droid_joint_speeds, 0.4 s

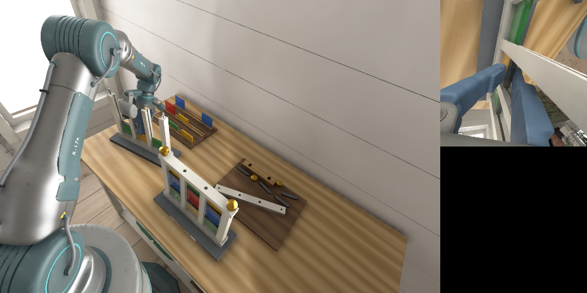R joints -30 51 80 9 71 -72, 502 314 853, -38 -4 -92, -91 -12 39, 16. Torso joints 144. Base. Camera 115 -279 1500, 60 32 -73, 56 -82 11

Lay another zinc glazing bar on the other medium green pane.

[0.00, -0.16, -0.02, -0.01, 0.18, 0.03, 0.82, 0.000, 0.000, 0.000, 0.000]
